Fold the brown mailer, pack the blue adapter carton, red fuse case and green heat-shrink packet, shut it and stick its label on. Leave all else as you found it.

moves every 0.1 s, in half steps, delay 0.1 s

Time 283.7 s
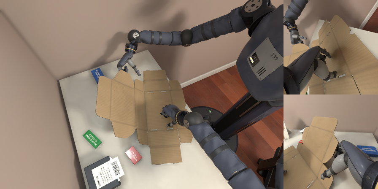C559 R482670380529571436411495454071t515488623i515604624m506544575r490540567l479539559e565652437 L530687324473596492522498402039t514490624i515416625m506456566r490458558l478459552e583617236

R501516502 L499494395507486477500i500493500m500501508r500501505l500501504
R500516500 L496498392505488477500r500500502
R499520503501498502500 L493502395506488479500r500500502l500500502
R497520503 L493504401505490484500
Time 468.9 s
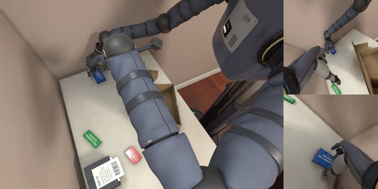C559 R432685401500600500413499451058t515497624i515596626m506544574r490541566l479539559e529622429 L479610340499600498537499407071t515512623i515395624m506457574r490460566l479461560e520568246

R500528500
R500526500
R500516500
hold
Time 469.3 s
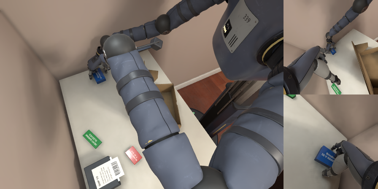C559 R432690401499600500413499451058t515497624i515596626m506544574r490541566l479539559e528622427 L479610340499600498537499407071t515512623i515395624m506457574r490460566l479461560e520568246

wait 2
Rt500506500i500497499
Rt500510497i499490494
Rt500513490i499489490
Rt501513483i501487483
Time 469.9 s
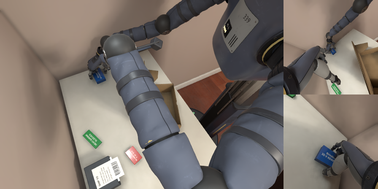C559 R432690401499600500413499451045t515506622i515588622m506544574r490541566l479539559e528622427 L480610340499600498537499407071t515512623i515395624m506457574r490460566l479461560e520568246

Rt501509486i502489488
Rt500504497i501498499
Rt498501505i500496505m500500499r500500499
Rt498506505i500491504m500500497r500500497l500500497
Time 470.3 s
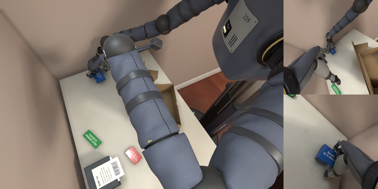C559 R432690402499600500413499451035t516513610i516583612m506544574r490541566l479539559e528622427 L479610340499600498537499407071t515512623i515395624m506457574r490460566l479461560e520568246

Rt500510502i501487500l501500497
Rt501512499m500500497r500500497
Rt501512497i501489497m500500497r500500497l501501498
Rm500500497l501501498
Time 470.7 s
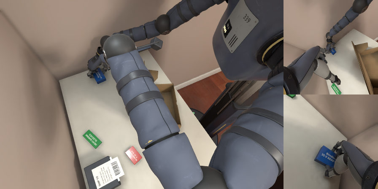C559 R432690401499600500413499451034t515513615i515581615m506544571r490540562l479539556e528622427 L480610340499600498537499407071t515512623i515395624m506457574r490460566l479461560e520568246

Rm500500497r500500497l500500498
Rm500500497l500500498
Rm500500497r500501497l500500498
hold
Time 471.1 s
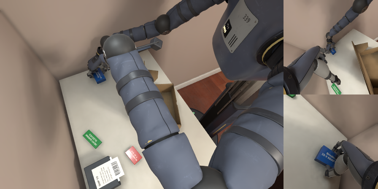C559 R432690401499600500413499451034t515513614i515581615m506544567r490540559l479540554e528622427 L479610340499600498537499407071t515512623i515395624m506457574r490460566l479461560e520568246

Rm500500497r500501498l500501498
hold
Rm500501498r499501498
hold
hold
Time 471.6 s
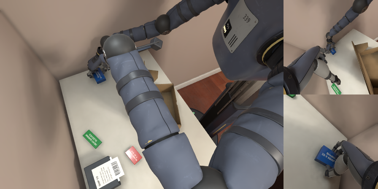C559 R432690401499600500413499451035t515513613i515581615m506545563r490542556l478541551e528622427 L479610340499600498537499407071t515512623i515395624m506457574r490460566l479461560e520568246

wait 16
Rt502511499i502488497r500501500l500501500
R502490499
R506466498499500498500
R515444499497498497500
R534438499494496494500
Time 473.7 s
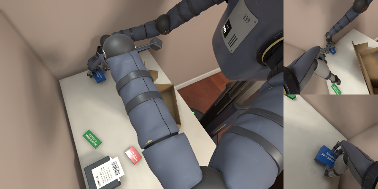C559 R433685401500600499413500451035t516513614i515580614m506545563r490543556l478542551e530623430 L479610340499600498537499407071t515512623i515395624m506457574r490460566l479461560e520568246

R554444499491494490500
R574452494487492485500
R588456492485490482500
R592458493485488480500
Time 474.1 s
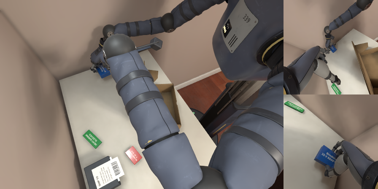C559 R446673400508599492415503447035t516513614i515580614m506545563r490543556l478542551e539627439 L479610341499600498537499407071t515512623i515395624m506457574r490460566l479461560e520568246

R592458493483488480500
R592460493483488480500
R593460494482488478500
R595458494482488478500
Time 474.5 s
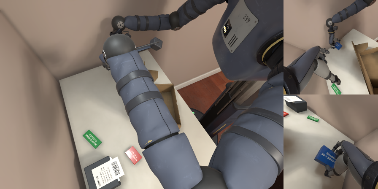C559 R467664398522596482421507439035t516513614i515580614m506545563r490543556l478542551e549630447 L479610340499600498537499407071t515512623i515395624m506457574r490460566l479461560e520568246

R594458492483488480500
R592460493483490480500
R592460493483490480500
R592460493483488480500
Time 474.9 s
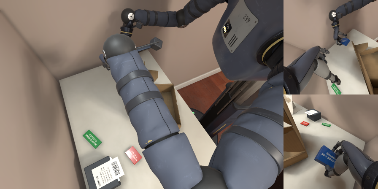C559 R488655397537589473427510432035t516513614i515580614m506545563r490543556l478542551e560631453 L479610340499600498537499407071t515512623i515395624m506457574r490460566l479461560e520568246

R592458491482488478500e542504513
R592458493484488478500e544506511
R594460490485488480500
R592460491483488480500
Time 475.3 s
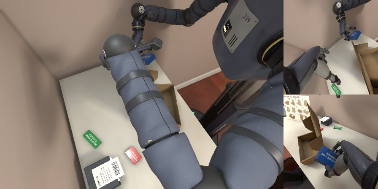C559 R506647395550580468434511426035t516513614i515580614m506545563r490543556l478542551e567631456 L479610341499600498537499407071t515512623i515395624m506457574r490460566l479461560e520568246

R586460486485492480500
R575460471492498482500
R558460453499504484500
R539458432507512483500
